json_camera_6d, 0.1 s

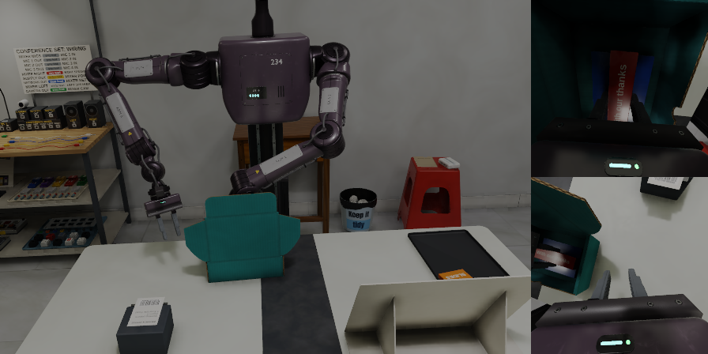R -301 183 1426, 26 96 5, -90 27 -33, 32. L -67 260 1492, 4 92 38, -5 -38 92, 38. Base. Camera 846, -4 -92 -38
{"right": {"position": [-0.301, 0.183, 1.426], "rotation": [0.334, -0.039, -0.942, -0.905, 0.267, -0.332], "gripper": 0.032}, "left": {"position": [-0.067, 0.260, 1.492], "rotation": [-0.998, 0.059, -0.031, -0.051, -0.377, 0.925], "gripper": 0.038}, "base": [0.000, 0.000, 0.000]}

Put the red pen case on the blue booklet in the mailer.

{"right": {"position": [-0.300, 0.183, 1.426], "rotation": [0.335, -0.039, -0.941, -0.905, 0.267, -0.333], "gripper": 0.032}, "left": {"position": [-0.067, 0.265, 1.494], "rotation": [-0.998, 0.056, -0.032, -0.051, -0.377, 0.925], "gripper": 0.053}, "base": [0.000, 0.000, 0.000]}
